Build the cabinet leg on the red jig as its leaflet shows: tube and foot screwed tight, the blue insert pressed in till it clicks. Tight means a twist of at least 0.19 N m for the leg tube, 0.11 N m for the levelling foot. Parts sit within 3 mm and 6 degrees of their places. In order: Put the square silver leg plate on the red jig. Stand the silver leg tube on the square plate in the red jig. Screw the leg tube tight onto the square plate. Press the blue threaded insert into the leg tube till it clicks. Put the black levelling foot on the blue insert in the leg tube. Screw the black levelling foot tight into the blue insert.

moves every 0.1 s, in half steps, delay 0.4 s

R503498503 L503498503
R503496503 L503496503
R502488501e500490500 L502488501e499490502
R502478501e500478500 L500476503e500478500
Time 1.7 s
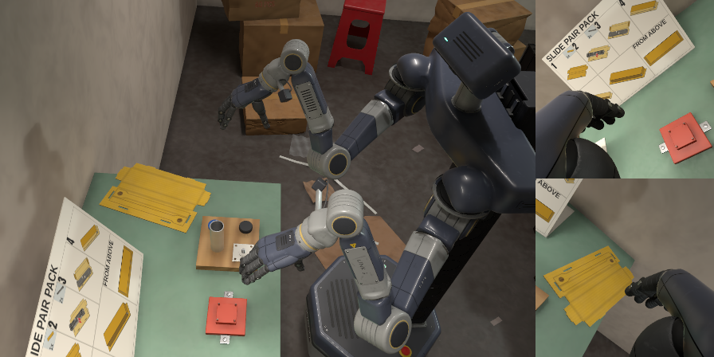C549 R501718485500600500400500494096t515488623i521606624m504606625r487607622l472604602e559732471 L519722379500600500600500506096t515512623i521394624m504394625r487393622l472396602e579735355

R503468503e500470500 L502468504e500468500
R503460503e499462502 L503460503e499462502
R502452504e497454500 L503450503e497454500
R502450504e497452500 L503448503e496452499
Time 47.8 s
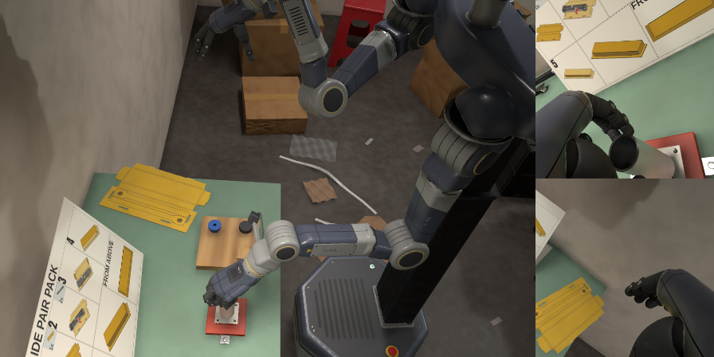C549 R488664484500600500400500494096t515488623i521606624m504606625r487607622l472604602e546678470 L495763383499600500591501542042t515482624i523425626m506425625r490460565l478461559e596728403

L502498504500404497500
L502498504501402498500
L502496504501404498500
L503496505500420497500
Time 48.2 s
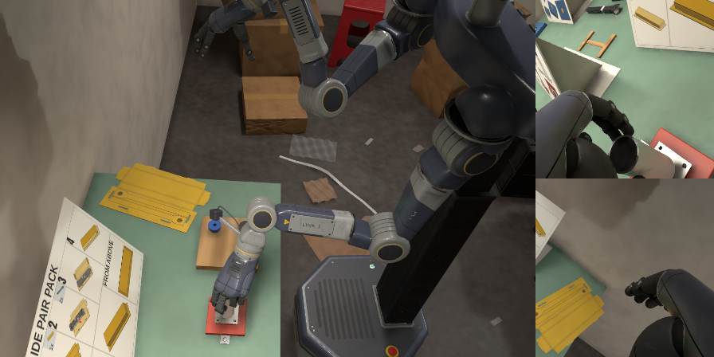C549 R488664484500600500400500494096t515488623i521606624m504606625r487607622l472604602e546678470 L495764383499600500538500592042t515482624i523425626m506425625r490460566l479461560e584725404

L505496504500440497500
L503498503500466500500
L503498503
hold
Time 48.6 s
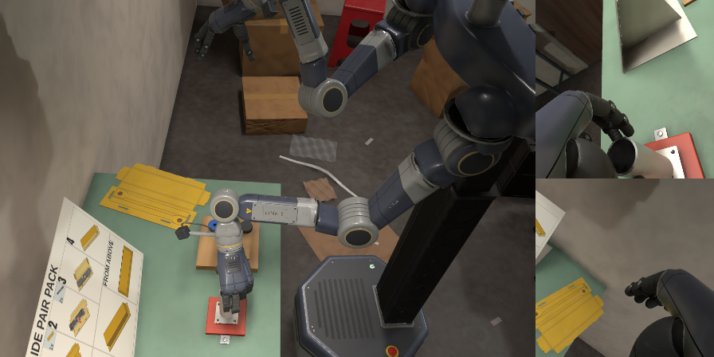C549 R488664485500600500400500494096t515488623i521606624m504606625r487607622l472604602e547678470 L495764383499600500466499594043t515482624i523425626m506425625r490460566l479461560e565716408

hold
Lt500497500i500503500m500502501
Lt500495500i500506500m500504501
Lt500495500m500504500
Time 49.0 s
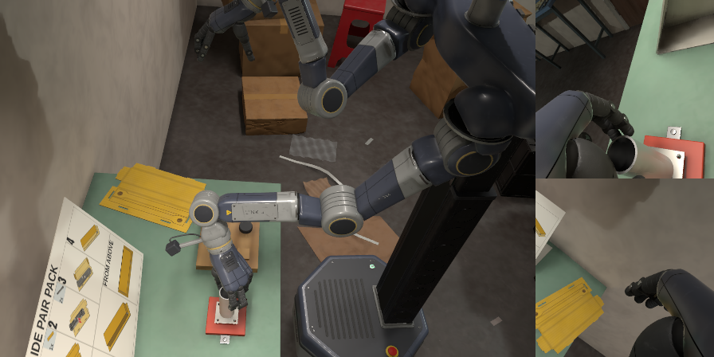C549 R488664484500600500400500494096t515488623i521606624m504606625r487607622l472604602e547678470 L495764384500600500440500580043t515482624i523425626m506425625r490460566l479461560e558710409

L503498500500502500500t500501500i500505500m500506500
L503498500500504500500t500496499i500502499m500502499
L503498500500510500500t501483496i499507498m500507498r500499498l500500498
L503498500500530500500t503471491i499512496m500511495r500500497l501500497
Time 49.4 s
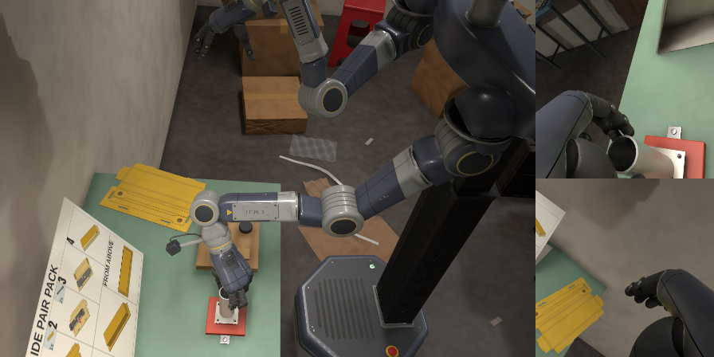C549 R488664485500600500400500494096t515488623i521606624m504606625r487607622l472604602e547678470 L495764384500600500440500580039t515480624i523427626m506426626r490460566l479461560e558710409

L503498500500556500500t503469490i498515496m500513495
L503498500500580500500i498517495m500513495r500500497l501499497
L503498500500596500500t502473491r500500497
L502498501499604502500t501474492i499516496m499512496l500500498
